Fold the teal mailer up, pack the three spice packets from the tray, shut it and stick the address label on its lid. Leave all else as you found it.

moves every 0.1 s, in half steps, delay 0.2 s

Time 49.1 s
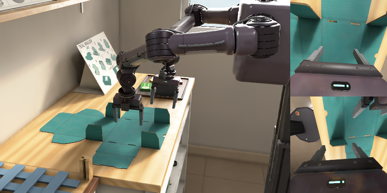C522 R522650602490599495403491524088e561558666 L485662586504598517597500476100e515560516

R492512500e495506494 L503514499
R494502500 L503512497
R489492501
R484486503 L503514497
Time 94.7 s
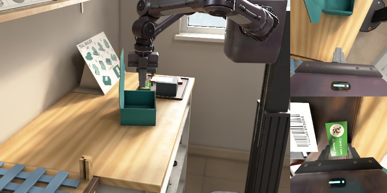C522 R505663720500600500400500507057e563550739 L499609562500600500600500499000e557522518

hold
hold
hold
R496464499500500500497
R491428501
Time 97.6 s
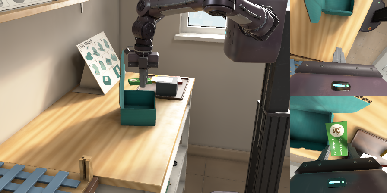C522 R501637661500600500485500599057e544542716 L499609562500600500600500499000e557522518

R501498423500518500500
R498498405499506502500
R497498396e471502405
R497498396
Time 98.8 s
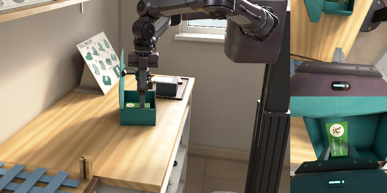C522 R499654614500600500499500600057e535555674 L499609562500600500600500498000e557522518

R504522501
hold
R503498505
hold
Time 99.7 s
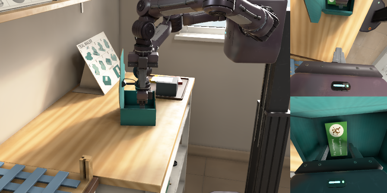C522 R499663614500600500499500600068e536562671 L499609562500600500600500499000e557522518

R503498505 L503498503
L503498505
hold
hold
hold
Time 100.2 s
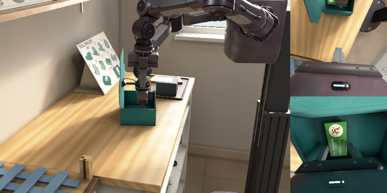C522 R499663615500600500499500600068e536562671 L499609562500600500600500498000e557522518

R503454503 L500496506497516501500
R503410503 L498494514497530503500
R502394507e493442521 L498492520496534505500
R505402518500498500512e493440523 L498492520496536505500
R505430550500490500500e498440547 L497492518498536506500
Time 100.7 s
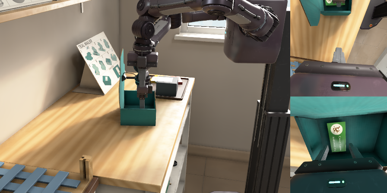C522 R499651615500600500499500600068e534553676 L499609564499600499599501484000e556520520

R508464582500480500500e504452568 L495494515498536506500
R508486601500474500500 L497494518496534505500
R508496607501474498500 L496494520496534505500
R509500605501476498500 L497492518496536505500
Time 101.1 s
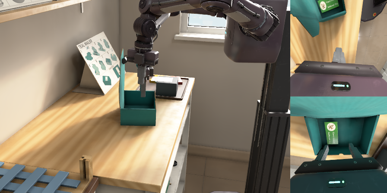C522 R500638628499600500489500599069e535543691 L497607567494600498590505457000e555518522

R509500604500476500500 L498492514497536503500
R509498604500474500500e530484572 L498494514497534503500
R509498604500474500500e533482567 L497494516496534505500e497490516
R507500603500476500500e537490564 L497492516496534505500e498488514
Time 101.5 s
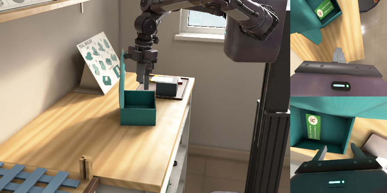C522 R501638651500600500469500595080e541540710 L496606571491600497575505434000e555517523

R507500605500476500500 L497492516498534506500e497492510
R509500604500476500500 L497494516498536506500
R512500602500476500500 L498494514497536503500
R518500602503476499500 L497494516497534503500
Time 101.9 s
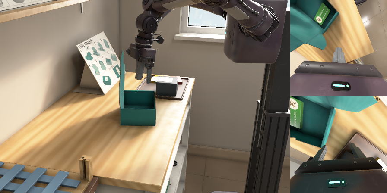C522 R502638674500600499451501587080e551538725 L495605574486599498554506416000e555514525

R525500600503474499500 L498494514496532505500
R528502597500474500500 L500496508499520504500
R532504598500476500500
R530502598502476501500
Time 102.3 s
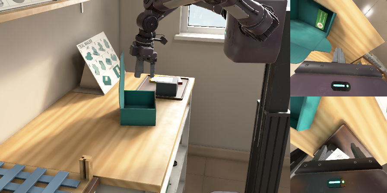C522 R506639697500600500435501576080e563538738 L494604578483599500531505405000e555513526

R530502598502474501500
R530502598500474500500
R530502598500476500500
R530502598502476501500e551522524
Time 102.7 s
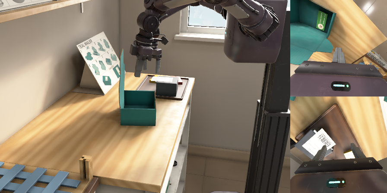C522 R513640719500600500422500562080e577540747 L494604578483598500531506405000e555513526

R530502598502476501500e543518518
R532502598500474500500
R526500590500476500500
R519500554502486501500
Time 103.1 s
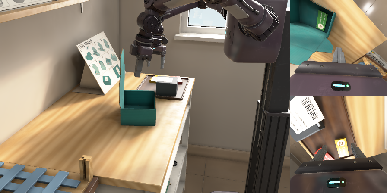C522 R519641742500600499411500547080e588544752 L494604578483598500531506405000e555513526

hold
hold
hold
hold
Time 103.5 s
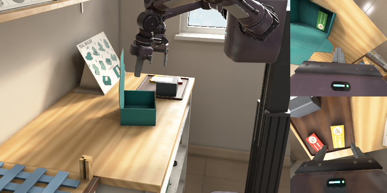C522 R522641752500600499408500538080e591545752 L494604578483598500531506405000e555513526

hold
L503498497
R501498496
hold
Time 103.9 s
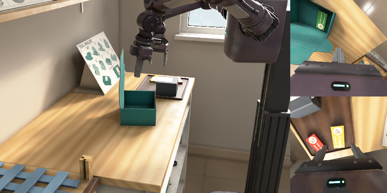C522 R522641752500600500408500538080e591545752 L493604578483598500531506405000e555513526

hold
hold
hold
R501532496500498500500
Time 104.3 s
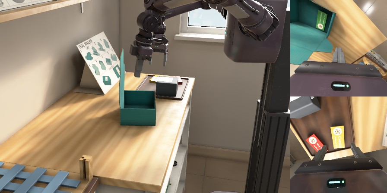C522 R521641751500600500408500539080e591545752 L493604577483598500531506405000e555513526

R501568496e469520492
R501580496e467530492
R501576498
R501558498
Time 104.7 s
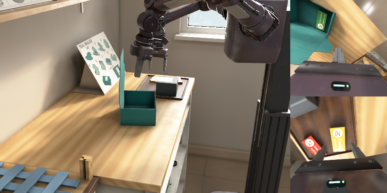C522 R521653751501600500407501538080e587548751 L493604578483598500531506405000e555514526

R503536497
R503514497
hold
hold
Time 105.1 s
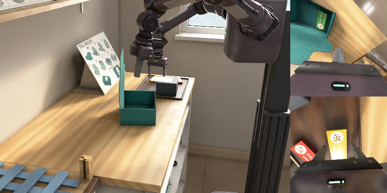C522 R521663751500600500407500538080e583551750 L493604578483598500531506405000e555513526

R503498499500500500497
hold
hold
hold
R501496498500500500497
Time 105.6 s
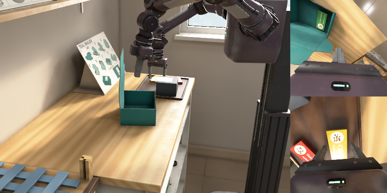C522 R521663751500600500407500538077e583551750 L493604578483598500531506405000e555513526

hold
R503498499500500500497
R503498499
R503498499502500501497
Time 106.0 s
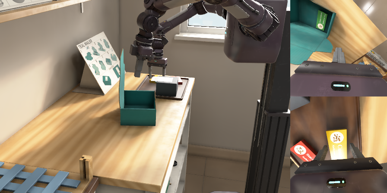C522 R521663751500600499407501538071e583551750 L493604578483598500531506405000e555513526

hold
R503496497500500500497
hold
R501498498500500500497
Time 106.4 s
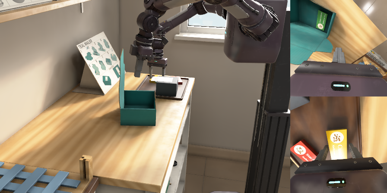C522 R521663751500600500407500538065e583551750 L493604578483598500531506405000e555513526

hold
R503498499500500500497
hold
R503498499500500500497
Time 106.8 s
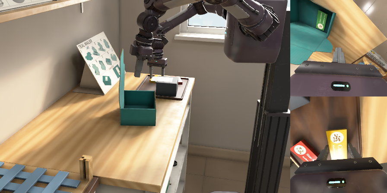C522 R521663751500600500407501538059e583551750 L493604578483598500531506405000e555513526

hold
R503498497500500500497
hold
R503498499500500500497
hold
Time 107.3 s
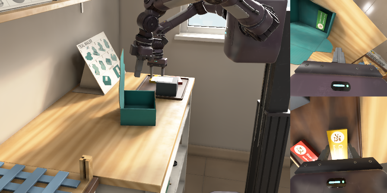C522 R521663751501600500407501538057e583551750 L493604578483598500531506405000e555513526

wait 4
R501498496499500502497 L501500496
hold
hold
hold
R503498499
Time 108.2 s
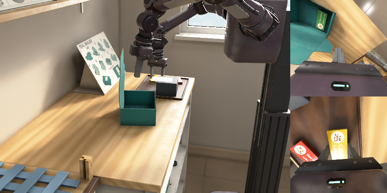C522 R521663751500600499407500538057e583551750 L493604577483598500531506405000e555514526

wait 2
R503452499
R503406499
R501390496
R502396488501502498500
R492426460501512498500
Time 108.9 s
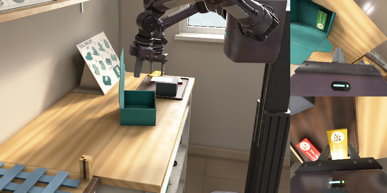C522 R521650751500600499407500538057e590548752 L493604577483598500531506405000e555514526

R479458428500524500500
R472482407501532498500e452486485
R471494399501536498500e440488479
R472498397500536500500e440492477
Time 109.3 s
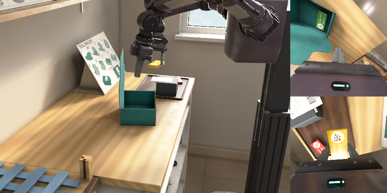C522 R519637743500600500411500546057e589546752 L493604577483598500531506405000e555514526

R474500397500536500500e441494475
R473500399500536500500e436496469
R473500399500536500500e432496462
R472498397500536500500
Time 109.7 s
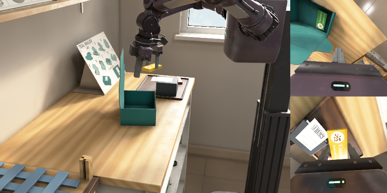C522 R511637718500600500430500571057e573544745 L493604577483598500531506405000e555514526

R470498396500536500500e428494448
R472500397497538501500e432490443
R474500397499538502500
R479498399500536500500e439496435
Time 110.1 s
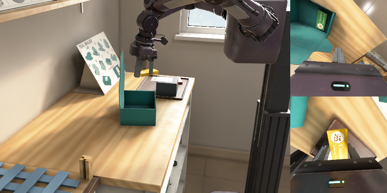C522 R505637698500600500449500586057e562543737 L493604577483598500531506405000e555514526

R484498398500536500500e442492430
R484496397499536502500e448500427
R485498395499534502500e451510422
R486498397500530500500e456516421
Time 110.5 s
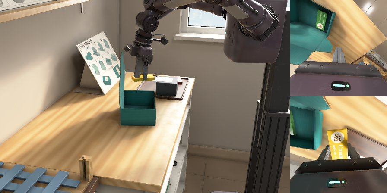C522 R499637672500600500479500598057e546542719 L493604577483598500531506405000e555513526

R489498396498524499500e461512417
R489498396
R491506403499504502500
R496536427
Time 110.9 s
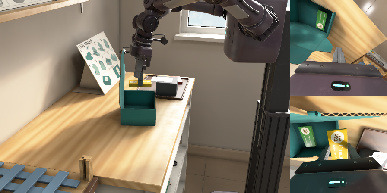C522 R496637648500600500500500600057e538544701 L493604577483598500531506405000e556514526

R499572458
R501594484
R501596498
R503576505
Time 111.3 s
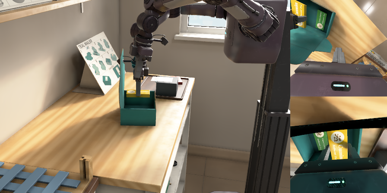C522 R494648634500600500501500600057e535553689 L493604577483598500531506405000e556514526

R503548505500500500511
R503520503
R504504501
hold
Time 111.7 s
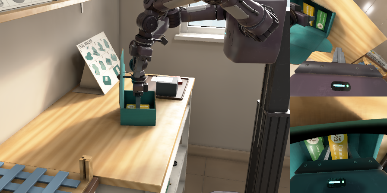C522 R494663634500600500501500600057e535560686 L493604577483598500531506405000e556514525

hold
hold
hold
hold
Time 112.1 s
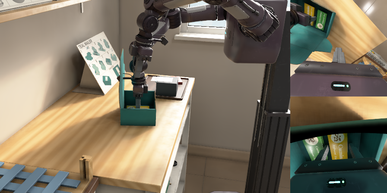C522 R494663634500600500501500600068e535560686 L493604577483598500531506405000e556514525

hold
hold
R503498505 L505498506
hold
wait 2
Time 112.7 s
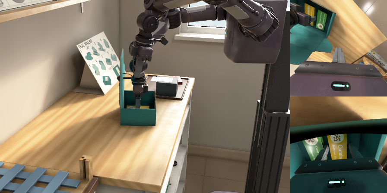C522 R494663634500600500501500600068e535560686 L493604577483598500531506405000e555514526

R503456503
R503412503
R503396505
R506404514500498500512e500442521
